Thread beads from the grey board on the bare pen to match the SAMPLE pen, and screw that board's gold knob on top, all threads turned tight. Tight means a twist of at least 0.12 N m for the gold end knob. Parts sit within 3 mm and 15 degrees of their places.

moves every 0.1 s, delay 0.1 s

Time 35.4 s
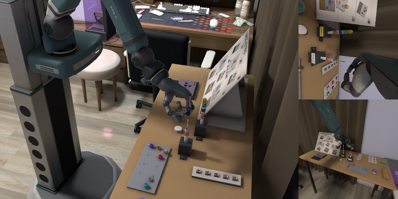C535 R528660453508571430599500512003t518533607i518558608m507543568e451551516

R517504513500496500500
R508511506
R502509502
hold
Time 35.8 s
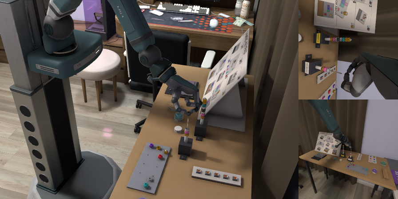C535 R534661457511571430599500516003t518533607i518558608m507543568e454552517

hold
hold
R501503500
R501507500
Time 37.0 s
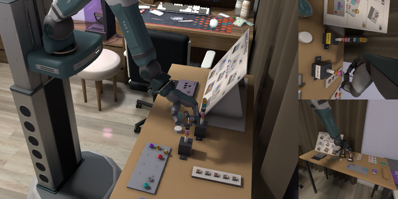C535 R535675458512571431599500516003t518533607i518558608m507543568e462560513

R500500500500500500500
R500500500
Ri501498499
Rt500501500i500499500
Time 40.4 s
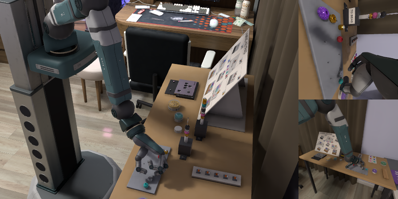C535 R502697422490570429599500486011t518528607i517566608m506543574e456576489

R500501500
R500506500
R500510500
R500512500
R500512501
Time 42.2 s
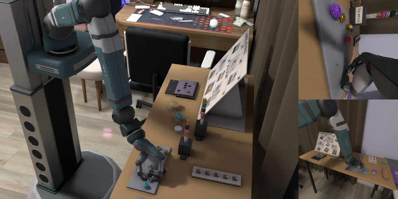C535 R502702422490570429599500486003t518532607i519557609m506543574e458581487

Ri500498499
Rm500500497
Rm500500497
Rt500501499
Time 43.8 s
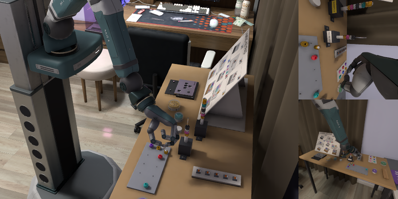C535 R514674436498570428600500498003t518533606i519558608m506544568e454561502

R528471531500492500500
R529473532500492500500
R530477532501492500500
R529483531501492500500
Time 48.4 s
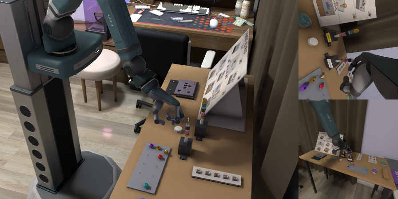C535 R516674456500585447599493489010t518529607i518565608m506543574e453554512

R486507473510515497500
R486507472509515497500
R486508471509515497500
R487509471509515497500
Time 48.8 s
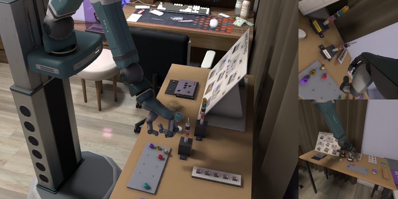C535 R510678445493592461594493466010t518529607i518565608m506543574e451556506

R487509471509515496500
R487509470508515496500
R487510470508515496500
R487512469509515496500
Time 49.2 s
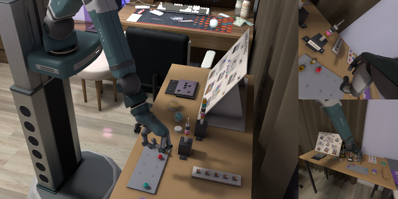C535 R505682433491597476583494445010t518529607i518565608m506543574e450561498

R488513469509515496500
R489517470508514496500
R489520473506513497500
R493522483504508498500
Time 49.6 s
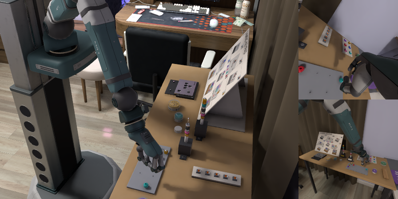C535 R500689420493599492568499426010t518529607i518565608m506543574e450569490

R497521493501503499500
R499513499
hold
R499500500500500500500
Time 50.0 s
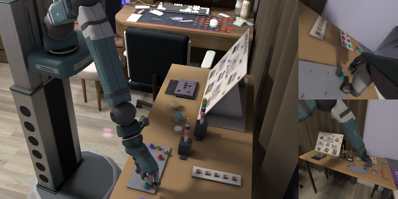C535 R499697416494600496562500422010t518529607i518565608m506543574e451575485

hold
R500501500
R500505500
R500510500
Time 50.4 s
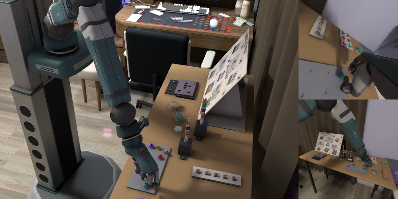C535 R498697416494600496562500422010t518529607i518565608m506543574e450576485

R500513500
R501512500
R500507500
hold
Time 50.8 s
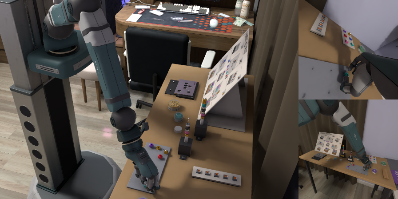C535 R499702416494600496562500422010t518529607i518565608m506543574e452579483

R500500500
hold
Rt500505500i500495500
hold
Ri500495500
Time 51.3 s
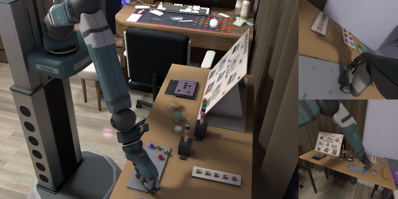C535 R498703416494600496562500422010t518529607i518565608m506543574e452580483

Ri501495500
Ri501495500
Rt500497500i500499500
Rt500500498i500499498m500500499
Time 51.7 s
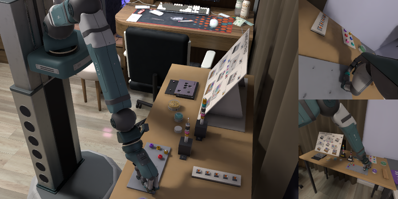C535 R499703416494600496562500422003t518533607i518559608m506543574e452579483

Rt500503498i500498498m500500497
Rt501505498i501495498
Rm500500497
Rm500500497
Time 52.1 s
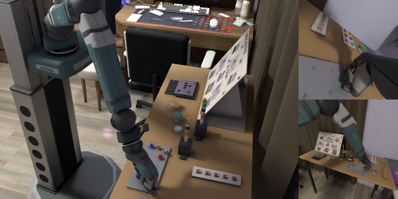C535 R498703416494600496562500422003t518533606i518559607m506543572e452579483

Rt500504498m500500497
Rm500500497
R500499500
R500492500m500500497
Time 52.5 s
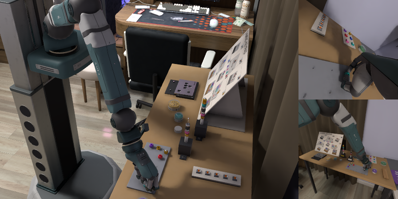C535 R498703416494600496562500422003t518533606i519558608m506543568e452579483

R501482501
R506471507500499500500m500500497
R512463513500497500500
R518461520500495500500
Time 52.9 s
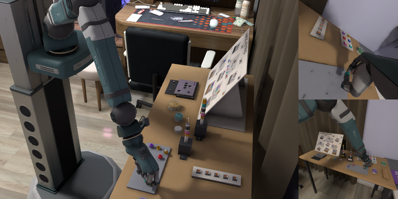C535 R500695417495600496563500422003t518533607i519558608m506543565e451574486

R522462526500494500500m500501499
R525465530501493500500
R527467531501493500500
R529470532500492500500
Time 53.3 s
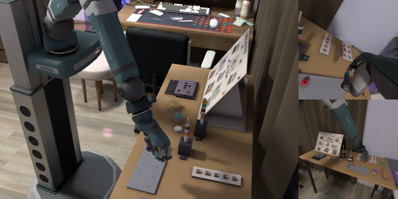C535 R508679428495600495569500428003t518533607i519558608m506544563e450563497

R530472534500492500500
R531473534501492500500
R532475535501491500500
R532478536500491500500
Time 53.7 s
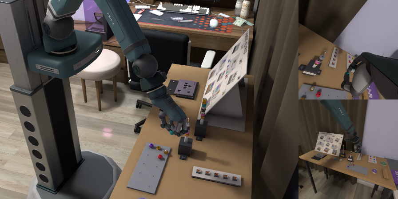C535 R519667440496600494576500436003t518533607i519558608m506544563e451555507

R530483534500492500500
R522495525500494500500
R514505516500497500500
R507506508
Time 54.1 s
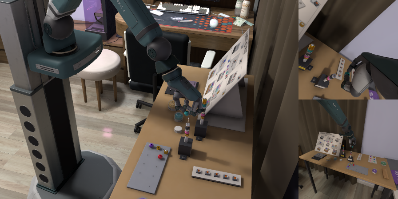C535 R532659455496600494585500447003t518533607i519558608m506544563e453553514

R502502503500500500500
R500500501500500500500
hold
R501501500
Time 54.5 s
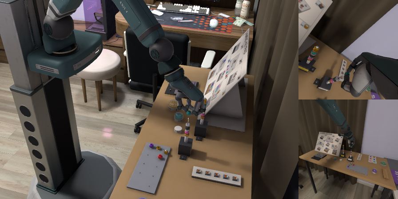C535 R534661457497600494585500448003t518533607i519558608m506544563e454553514

R501504500
R500506500
R500508500
R500508500
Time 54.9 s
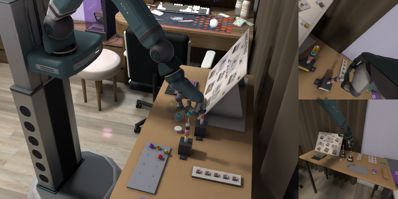C535 R534662457497600494585500448003t518533607i519558608m506544563e455554514

R500509500
R500511500
R500515501
R500516501
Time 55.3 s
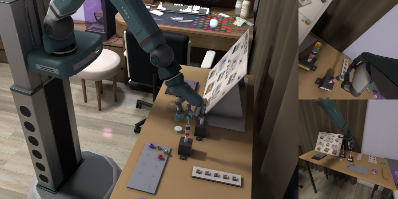C535 R534666457497600494585500448003t518533607i519558608m506544563e456556512

R500511500
R500504500
hold
hold
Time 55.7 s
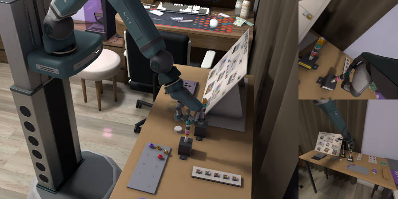C535 R534671458497600494585500448003t518533606i519558608m506544563e458558511

Rt500503499m500501499
Rt500501499i500498499
Rt500499500i500501500m500499500
Rt500497500i500503500m500499501
Rt500495500i500505500
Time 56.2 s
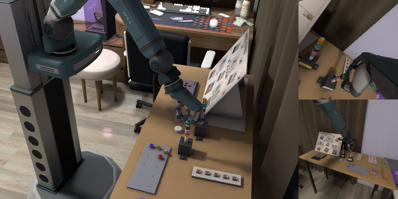C535 R534671458497600494585500448004t518533606i519559608m506544563e458558511

Ri499506500m500500501
Rt500498500m500499505
Rm500499507
Rm500499507
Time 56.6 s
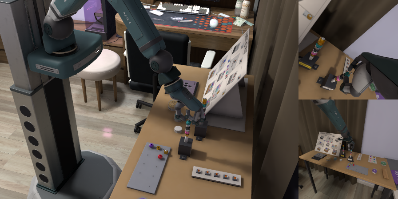C535 R534671458497600494585500448011t518528606i518565608m506543566e458558511

Rm500500506
hold
hold
R496496493500501500500m500501501
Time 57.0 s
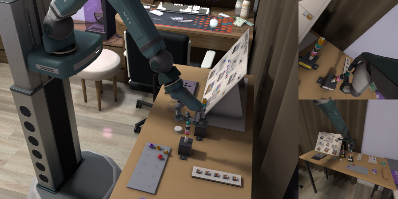C535 R534671458497600494585500448011t518528606i518565608m506543573e458558511

R491493487500503500500
R487495485501505499500
R483500486502508498500
R481506493504511496500
